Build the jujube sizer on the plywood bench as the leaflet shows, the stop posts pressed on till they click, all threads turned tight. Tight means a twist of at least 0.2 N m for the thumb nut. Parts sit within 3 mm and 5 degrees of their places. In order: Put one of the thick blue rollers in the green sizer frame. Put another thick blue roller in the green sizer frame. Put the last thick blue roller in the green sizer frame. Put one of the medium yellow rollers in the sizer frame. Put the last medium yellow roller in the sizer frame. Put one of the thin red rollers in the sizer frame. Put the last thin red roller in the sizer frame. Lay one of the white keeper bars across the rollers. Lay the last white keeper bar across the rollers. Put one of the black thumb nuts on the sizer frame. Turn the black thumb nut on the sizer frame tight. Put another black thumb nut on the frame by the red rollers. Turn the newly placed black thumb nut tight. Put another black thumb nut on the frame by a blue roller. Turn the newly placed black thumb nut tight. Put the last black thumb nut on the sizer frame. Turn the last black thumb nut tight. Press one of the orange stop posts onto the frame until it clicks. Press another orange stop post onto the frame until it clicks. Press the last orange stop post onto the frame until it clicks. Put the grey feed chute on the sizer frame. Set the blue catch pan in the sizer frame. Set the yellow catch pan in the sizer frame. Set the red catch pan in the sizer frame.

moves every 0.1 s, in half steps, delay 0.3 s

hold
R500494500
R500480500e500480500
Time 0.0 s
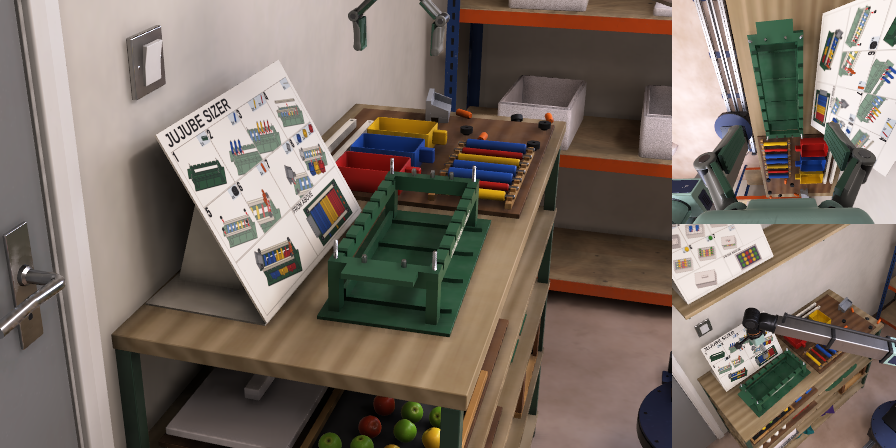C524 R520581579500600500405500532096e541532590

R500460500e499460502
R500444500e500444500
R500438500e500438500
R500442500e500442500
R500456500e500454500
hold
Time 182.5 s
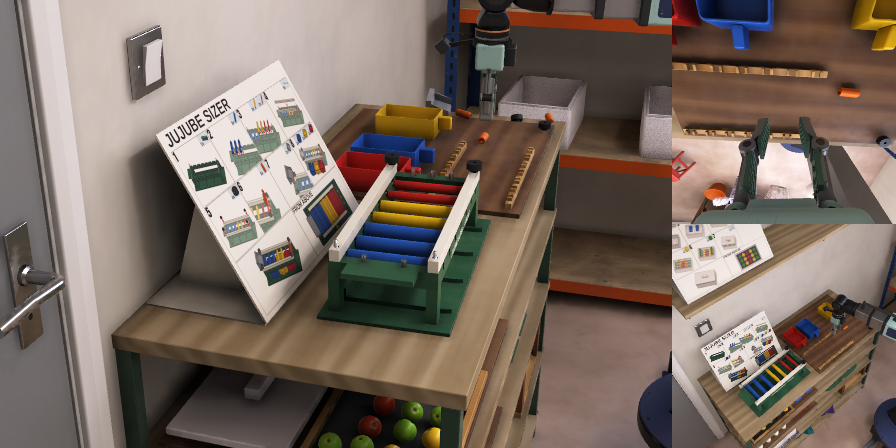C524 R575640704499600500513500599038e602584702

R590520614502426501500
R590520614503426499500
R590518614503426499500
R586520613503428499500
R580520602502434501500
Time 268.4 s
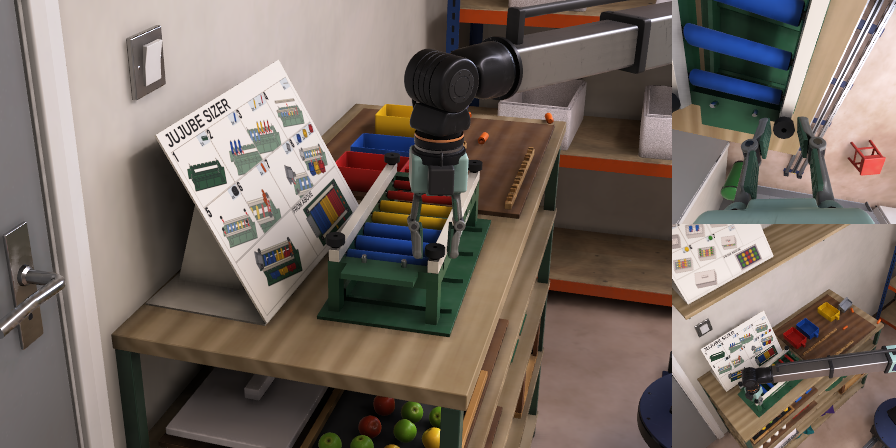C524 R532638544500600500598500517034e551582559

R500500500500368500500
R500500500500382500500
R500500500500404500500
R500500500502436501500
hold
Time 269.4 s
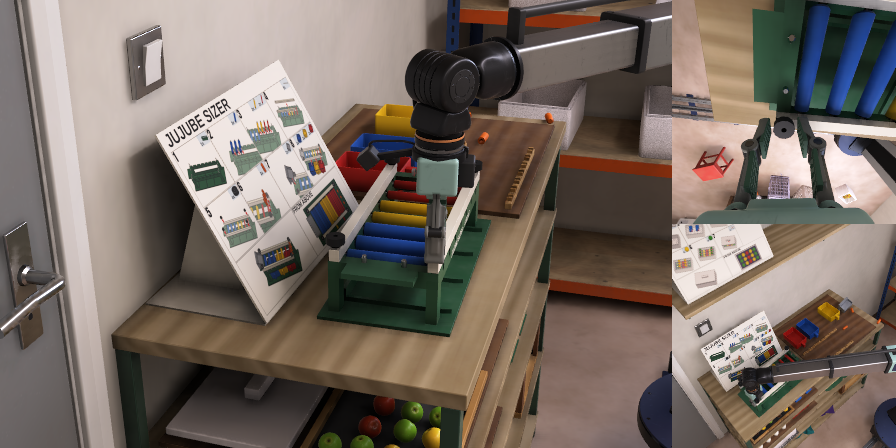C524 R532638544500600500514500599034e552582559

R500500500500508500500
R500500500500544500500
R500500500500580500500
R500500500500578500500
R500500500500552500500
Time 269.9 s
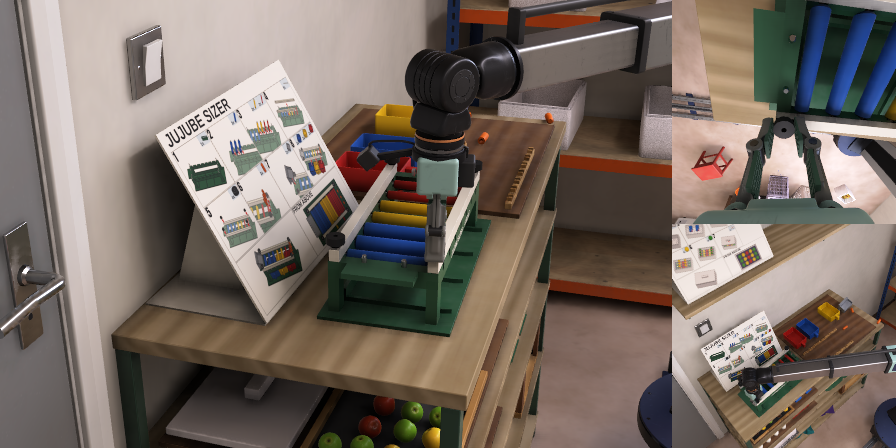C524 R532638544500600500516500599026e552582559

hold
hold
hold
hold
R500500500500544500500
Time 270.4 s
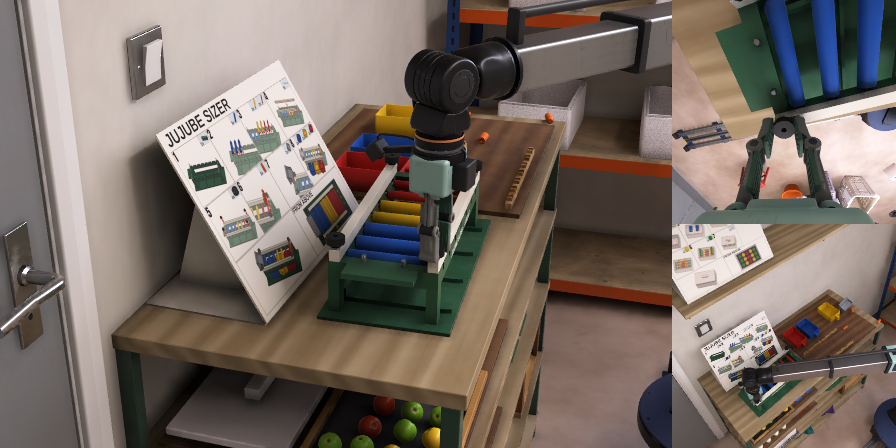C524 R532638544500600501551500586026e551582559

R500500500500582500500
R500500500500582500500
R500500500500554500500
hold
hold
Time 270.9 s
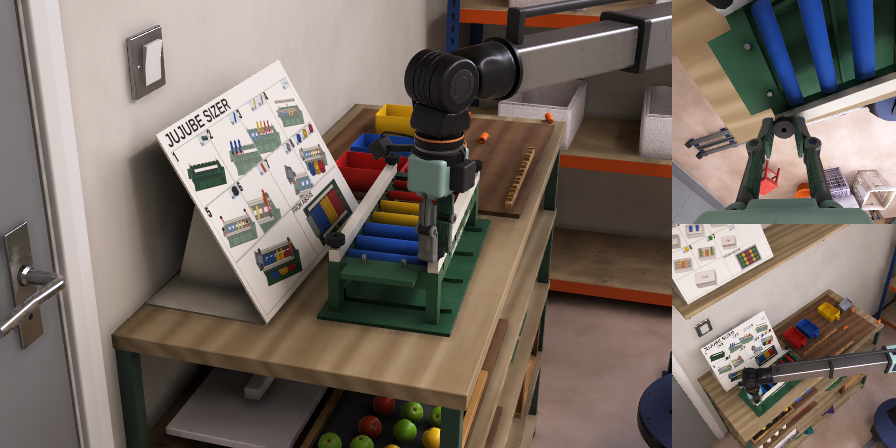C524 R532638544500600501570500571026e551582559

hold
hold
R500500500499520502500
R502500501499538502500
R500500500500538500500
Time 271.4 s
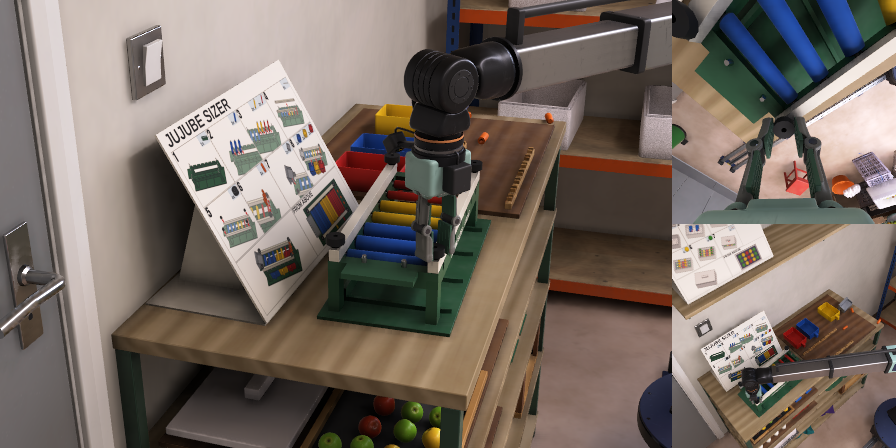C524 R532638544500600501581499559026e551582559

hold
hold
hold
hold
hold
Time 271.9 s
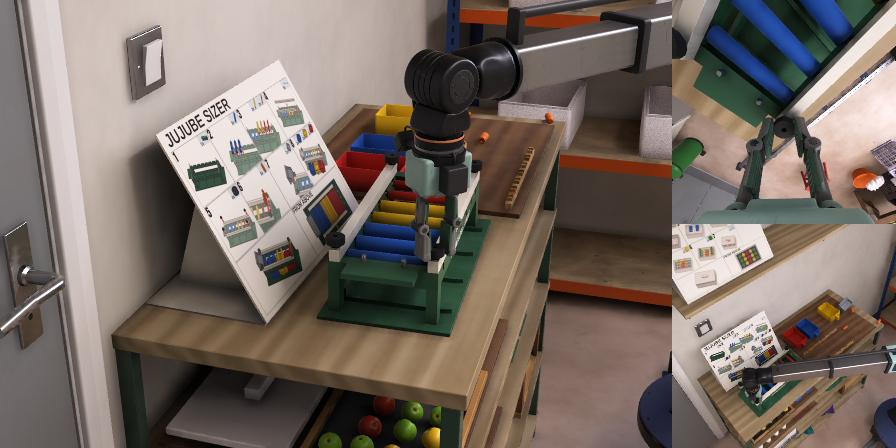C524 R532638544500600501590500544026e551582559

R502500501500520500500
R502500501500538500500
R502500501500538500500
hold
hold
hold
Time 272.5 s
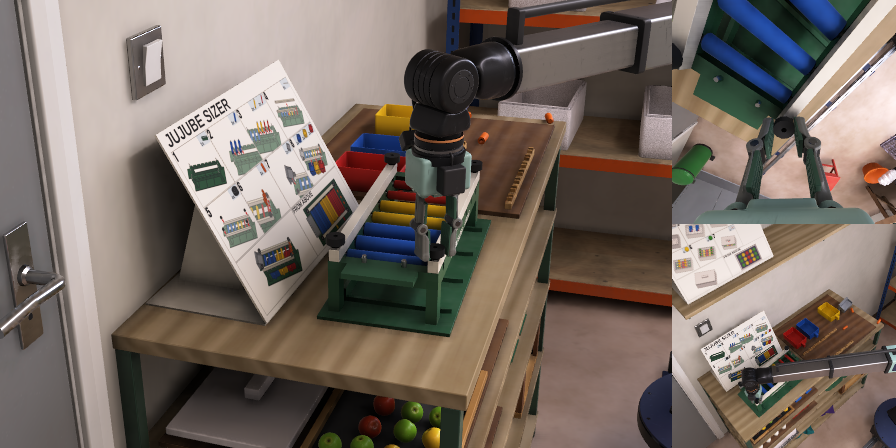C524 R532638544500600500595500531025e551582559

hold
hold
R501500503500520500500
R501500503500536500500
R501500503500538500500
hold
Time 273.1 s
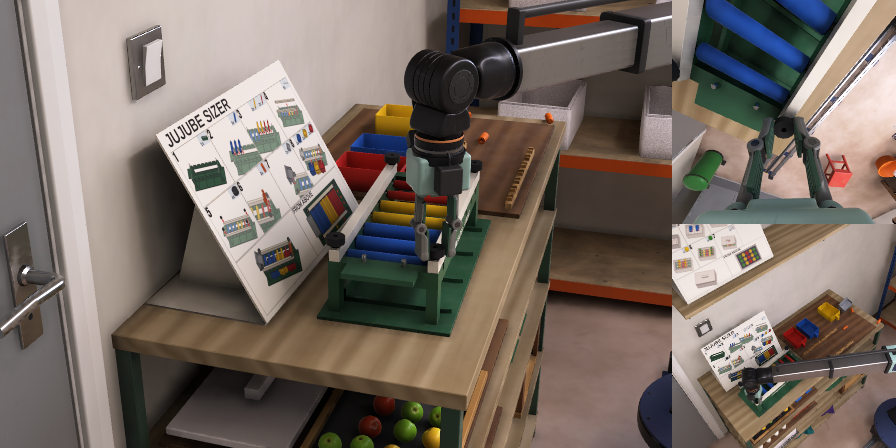C524 R532638544500600500597500523024e551582559

hold
hold
hold
hold
R502500501500522500500
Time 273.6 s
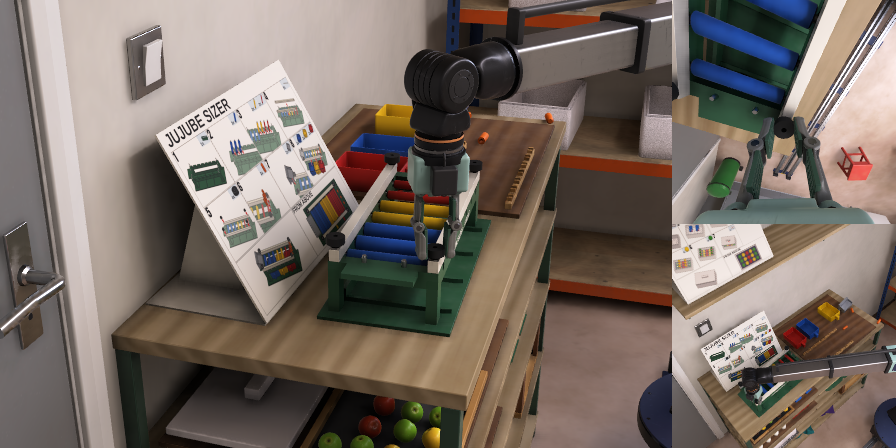C524 R532638544500600500600500510024e551582559

R502500501500538500500
R502500501500538500500
hold
hold
R501500503500506500500
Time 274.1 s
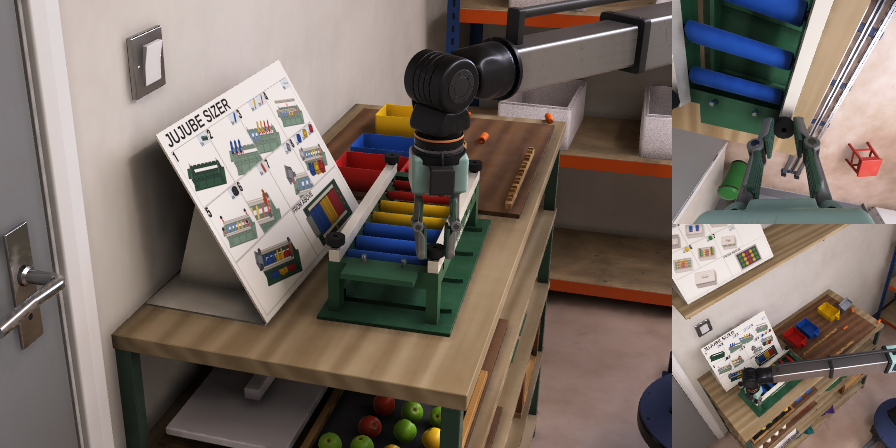C524 R532638544500600500600500497024e551582559

hold
hold
R502500501500502500514
hold
R500500500500502500500
hold
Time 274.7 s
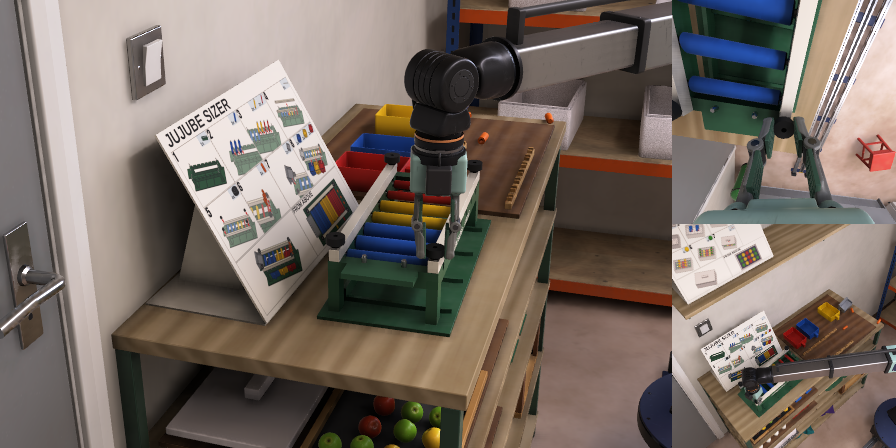C524 R532638544500600500600500492024e551582559

hold
hold
R500474504500498500500
R503450514500494500489
R512446547502480501500
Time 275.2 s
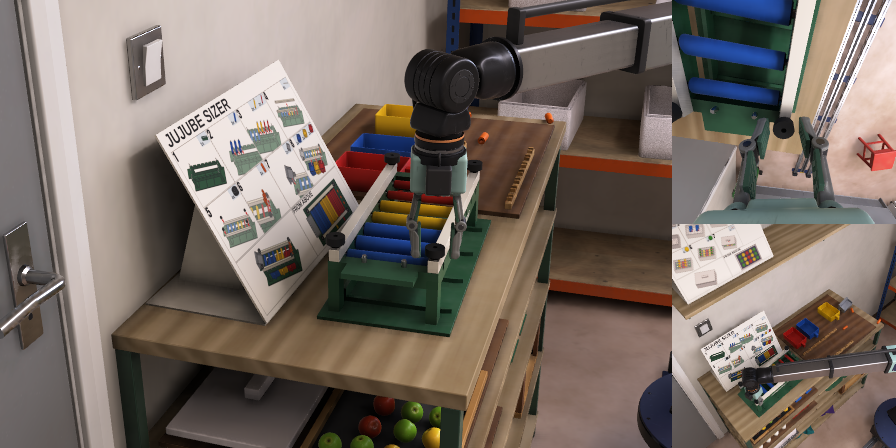C524 R532638544500600500600500491038e551582559

R520460584504464501500
R527480617504450501500
R531490635504442501500
R535498643504438501500
R534500645506438502500
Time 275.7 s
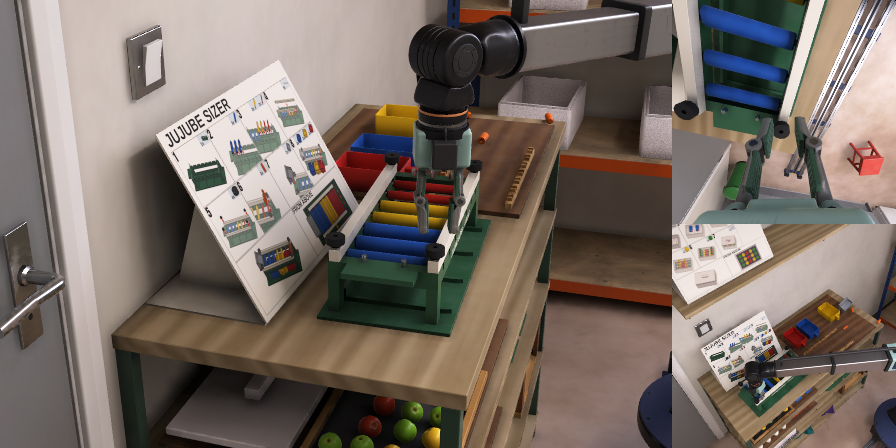C524 R534631554499600501600501506027e555575568

R534500645506436502500
R534500645506436502500
R534500645506436500500
R534500645506438502500
R534500645506438502500
